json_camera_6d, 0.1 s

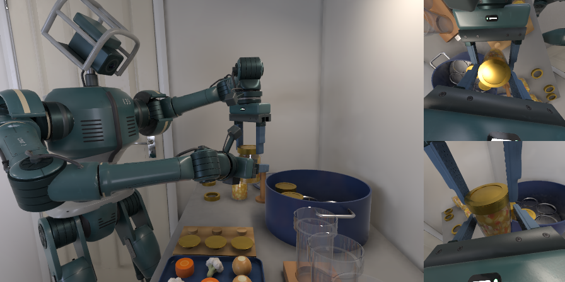R 108 69 690, 59 8 80, 80 7 -60, 80. L 103 18 678, 3 99 16, -61 -11 78, 64. Base. Camera 392, -4 -99 -17
{"right": {"position": [0.108, 0.069, 0.690], "rotation": [0.103, -0.994, 0.023, 0.799, 0.069, -0.598], "gripper": 0.080}, "left": {"position": [0.103, 0.018, 0.678], "rotation": [-0.789, 0.121, -0.602, -0.613, -0.109, 0.782], "gripper": 0.064}, "base": [0.000, 0.000, 0.000]}

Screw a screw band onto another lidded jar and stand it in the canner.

{"right": {"position": [0.108, 0.069, 0.690], "rotation": [0.102, -0.995, 0.023, 0.799, 0.068, -0.597], "gripper": 0.056}, "left": {"position": [0.103, 0.017, 0.678], "rotation": [-0.789, 0.121, -0.602, -0.613, -0.108, 0.782], "gripper": 0.056}, "base": [0.000, 0.000, 0.000]}
